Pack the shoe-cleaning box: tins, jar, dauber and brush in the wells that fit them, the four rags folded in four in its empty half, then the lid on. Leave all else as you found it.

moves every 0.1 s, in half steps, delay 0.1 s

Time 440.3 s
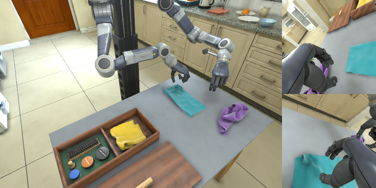C540 R553640445501600500600499500043t515518624i524576625m506576625r490540566l479539560e453598419 L595634421490596475533527590029t515475624i523431625m506431625r490459566l479461559e589603529

R502504482499530498500 L522484508501470497500
R505504484499530498500 L520484508501470497500
R502504482498530501500 L520484508500470500500
R502504482498528501500 L522484508500470500500e498504513
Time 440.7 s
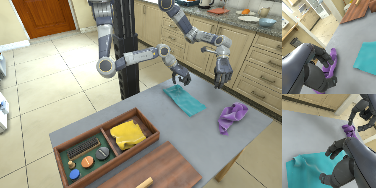C540 R554641441501600500597499476044t515517624i524576625m506576625r490540566l479539560e454602423 L601631423497597474512526596029t515475624i523431625m506431625r490459566l479461559e587605533

R502506482499528498500e510508509 L522484508500470500500e498502511
R503508484499530498500 L522484508500470500500
R502510482500530500500 L519484506500472500500
R504514482500530500500 L510490505500484500500
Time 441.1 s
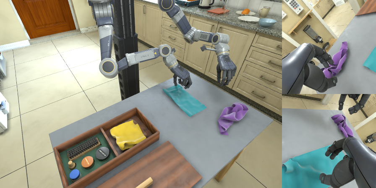C540 R556643437502600499590498457044t515517624i524576625m506576625r490540566l479539560e455604425 L606628424502597474492526596029t515475624i523431625m506431625r490459566l479461559e586605535

R504518482500532500500
R505522484500532500500
R503526484499532498500 L498498501499500498500
R502526482497532499500
